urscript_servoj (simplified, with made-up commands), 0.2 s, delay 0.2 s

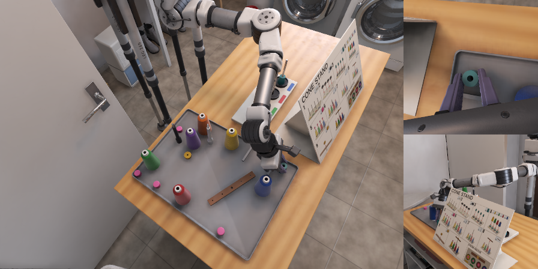R joints -29 95 103 84 114 80 -98, 893 -52 42, 39 31 -87, 62 -79 0, 24. Torso joints 688. Base. Camera 1020 -397 820, -45 23 -86, 60 79 -11
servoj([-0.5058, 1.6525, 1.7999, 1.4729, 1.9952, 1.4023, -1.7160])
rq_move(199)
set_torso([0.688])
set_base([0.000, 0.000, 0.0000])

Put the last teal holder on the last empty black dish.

servoj([-0.5220, 1.7438, 1.7192, 1.4837, 1.9090, 1.4736, -1.6633])
rq_move(255)
